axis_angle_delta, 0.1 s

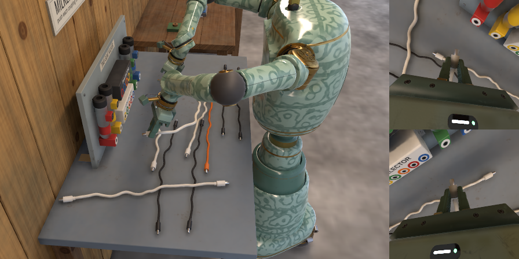R 524 -58 130, 40 -13 -91, -29 -96 1, 17. L 525 279 128, 40 12 -91, 29 -96 0, 17. Base. Camera 311 1288 983, 5 -77 -64, -100 -7 1

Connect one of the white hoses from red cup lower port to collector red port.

right position: 3.1 5.3 -1.1; rotation: 0.04 -0.03 1.00 12.0; gripper: 0.0
left position: 3.1 -0.4 -1.0; rotation: -0.01 -0.03 -1.00 11.5; gripper: 0.0
base: 0.0 0.0 0.0
